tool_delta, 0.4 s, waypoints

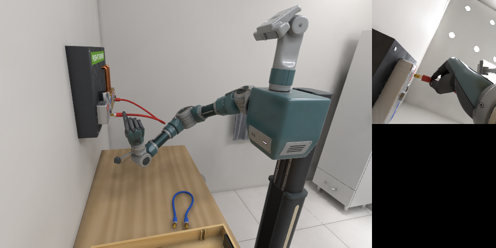R -241 263 788, -38 -84 39, 25 -49 -83, 0, tips 14 41 123, 17 52 126, 7 45 63, -10 44 55, -22 42 50. Base. Camera 635, 2 34 94, 100 -6 0

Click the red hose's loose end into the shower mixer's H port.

R500500500500500500501t504526488i506469484m500501499r499500499l500500501 B500500500
